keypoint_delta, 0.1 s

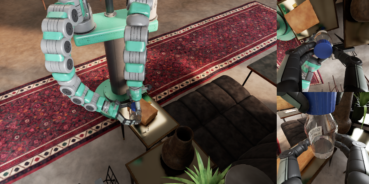R -24 885 596, 94 31 -16, -17 0 -98, 61, tips 0 -41 145, 12 37 146, -12 38 146. L -15 794 596, 0 100 0, 28 0 -96, 38, tips 0 29 145, 12 -25 146, -12 -26 146. Camera 1511, 0 75 66, 100 0 0

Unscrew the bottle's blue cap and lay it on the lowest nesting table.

R500500500497500486502499515t500530493i500477495m500476495 L499499499497500515503500485t500473490i500522493m500523492
